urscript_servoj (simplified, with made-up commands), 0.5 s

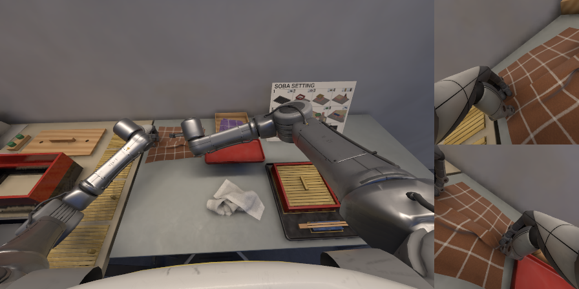R joints 74 19 -95 91 33 -74 107, 656 83 853, 2 2 -100, 100 -5 2, 0, tips 17 44 134, 25 56 136, 6 55 135, -11 51 131. L joints 25 39 -30 100 23 -69 39, 678 305 837, 2 0 -100, -100 2 -2, 23, tips 15 -31 135, 25 -70 136, 6 -70 135, -11 -70 132. Torso joints 759. Base. Head -3 50. Camera 133 -2 1453, 64 -3 -77, -5 -100 0
right: servoj([1.2839, 0.3359, -1.6521, 1.5810, 0.5829, -1.2855, 1.8665])
right: rq_move(255)
right: set_thumb([0.017, 0.044, 0.134])
right: set_index([0.025, 0.056, 0.136])
right: set_middle([0.006, 0.055, 0.135])
right: set_ring([-0.011, 0.051, 0.131])
left: servoj([0.4284, 0.6802, -0.5303, 1.7473, 0.3975, -1.2002, 0.6842])
left: rq_move(199)
left: set_thumb([0.015, -0.031, 0.135])
left: set_index([0.025, -0.070, 0.136])
left: set_middle([0.006, -0.070, 0.135])
left: set_ring([-0.011, -0.070, 0.132])
set_torso([0.759])
set_base([0.000, 0.000, 0.0000])
set_head([-0.0513, 0.8730])

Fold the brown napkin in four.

right: servoj([1.2838, 0.3351, -1.6521, 1.5788, 0.5837, -1.2844, 1.8654])
right: set_thumb([0.018, 0.056, 0.130])
right: set_index([0.023, 0.047, 0.133])
right: set_middle([0.006, 0.052, 0.133])
left: servoj([0.4272, 0.6778, -0.5318, 1.7411, 0.3953, -1.1944, 0.6831])
left: rq_move(219)
left: set_thumb([0.016, -0.035, 0.135])
left: set_index([0.025, -0.064, 0.136])
left: set_middle([0.006, -0.066, 0.136])
left: set_ring([-0.011, -0.064, 0.132])
set_head([-0.0497, 0.8729])
